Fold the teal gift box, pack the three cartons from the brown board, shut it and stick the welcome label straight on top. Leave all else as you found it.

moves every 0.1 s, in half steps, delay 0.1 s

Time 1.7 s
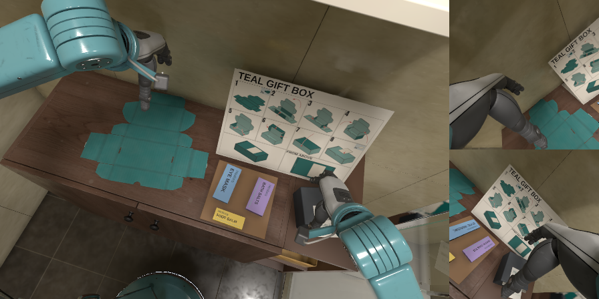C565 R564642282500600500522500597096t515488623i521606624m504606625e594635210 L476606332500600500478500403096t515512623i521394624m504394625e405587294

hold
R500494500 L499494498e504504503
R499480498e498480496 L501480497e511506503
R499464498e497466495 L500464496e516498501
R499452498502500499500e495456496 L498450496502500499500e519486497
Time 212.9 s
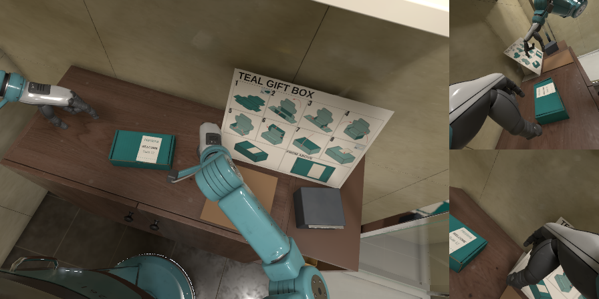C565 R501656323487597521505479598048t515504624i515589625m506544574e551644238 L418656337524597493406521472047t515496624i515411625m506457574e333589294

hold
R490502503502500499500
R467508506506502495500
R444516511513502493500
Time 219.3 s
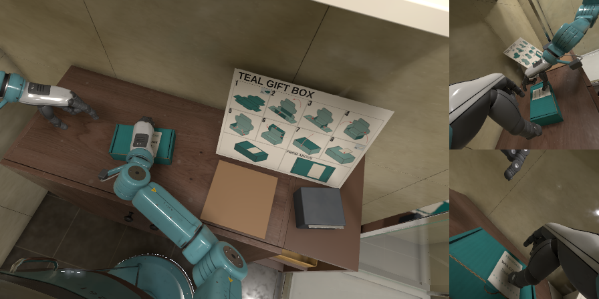C565 R459679342502587549505451587044t513508624i515589626m506544574e513657249 L419656337524597493406521472047t515496624i515411625m506457574e333589294

Rt503493500
Rt504493500
R506526505503502498500t504492500
Rt504492500
R505526504t504491500
R505516504
R505488504t504490499e506494505
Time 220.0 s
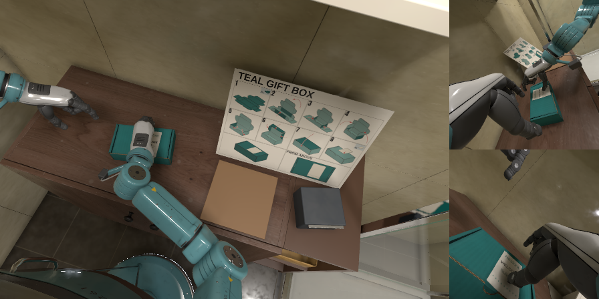C565 R459679342502587549505451587045t514507625i515589626m506544574e513657249 L419656337524597493406521472047t515496624i515411625m506457574e333589294

R507460503t504490499e511490512
R514440495503500500500t501495499e518488512
R528442484497500502500t498504500
R551454478489498505500t497506501
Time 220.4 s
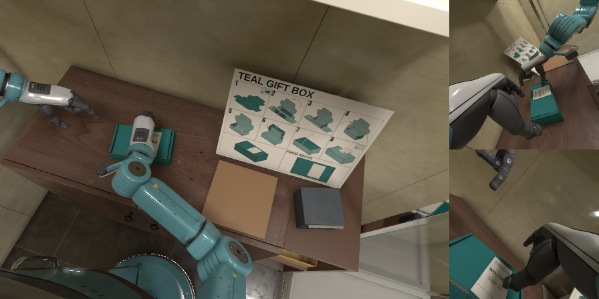C565 R461670341502587549505451587054t518498624i515589626m506544574e515656251 L418656337524597493406521472047t515496624i515411625m506457574e333589294

R571468471485498506500
R583474465481498508500t499503500
R587474459481496508500e580480474
R587472459481496508500e582472473
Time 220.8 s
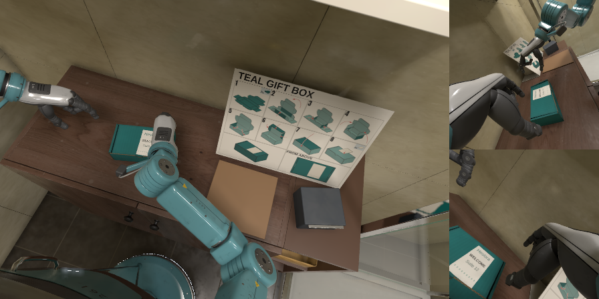C565 R477663334497592539506462592048t515504625i515589626m506544574e527654248 L419656337524597493406521472047t515496624i515411625m506457574e333589294

R586474462481498508500e576470472
R580476467481498508500
R569478470484498509500
R552482477487498507500
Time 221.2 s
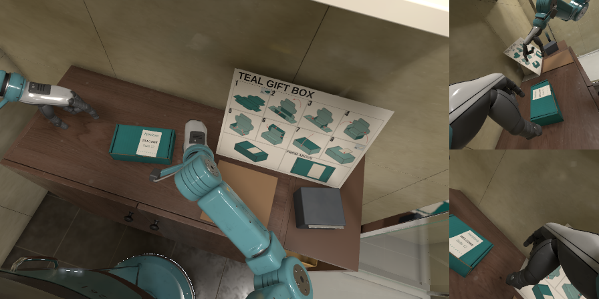C565 R494658326490596526506474596047t515504624i515589626m506544574e544648242 L419656337524597493406521472047t515496624i515411625m506457574e333589294

R535490484492498503500
R517496493
R504500499
hold
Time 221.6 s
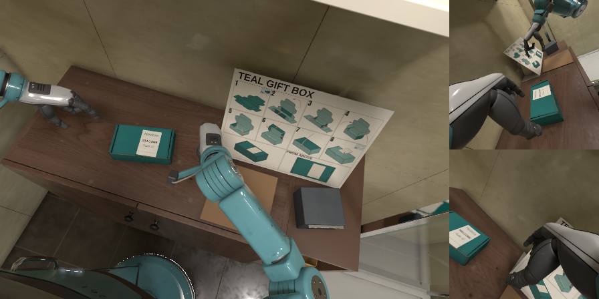C565 R500656323488597522505479598047t515504624i515589626m506544574e550644238 L419656337524597493406521472047t515496624i515411625m506457574e333589294

hold
R500500500
hold
hold
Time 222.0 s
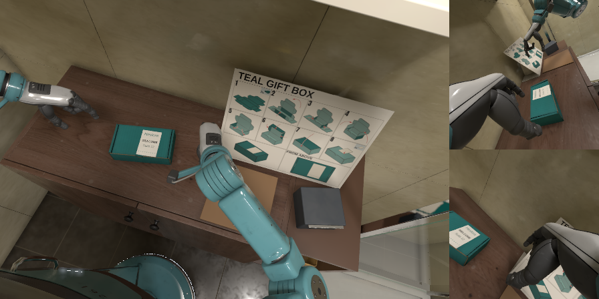C565 R500656323488597522505479598047t515504624i515589626m506544574e550644238 L419656337524597493406521472047t515496624i515411625m506457574e333589294

hold
hold
hold
hold
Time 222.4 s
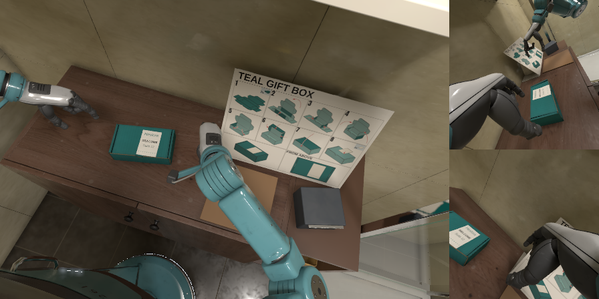C565 R500656323488597522505479598047t515504624i515589626m506544574e550644238 L419656337524597493406521472047t515496624i515411625m506457574e333589294

done
